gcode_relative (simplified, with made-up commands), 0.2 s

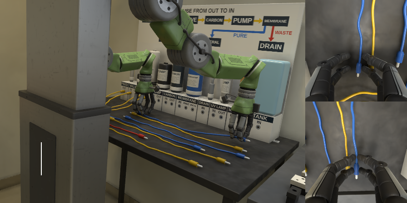R 438 -279 45, 0 3 -100, 100 -1 0, 1, tips 19 -7 147, 18 10 148, -18 13 146, -18 -12 145. L 454 215 23, 1 -3 -100, -100 2 -1, 28, tips 19 22 147, 18 -22 146, -18 -22 146, -18 22 146. Base. Camera -499 -633 351, 75 63 -21, 65 -75 9

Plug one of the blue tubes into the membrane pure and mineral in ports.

T1 G91 G1 X0.0 Y0.0 Z0.0 A0.0 B0.0 C0.0 S0.0
T2 G91 G1 X-4.9 Y-0.4 Z-3.5 A0.0 B0.7 C-1.0 S24.6
T2 M100 (thumb) 0.0 -3.0 0.0
T2 M100 (index) 0.0 2.3 -0.1
T2 M100 (middle) 0.0 1.9 -0.1
T2 M100 (ring) 0.0 -1.9 0.0
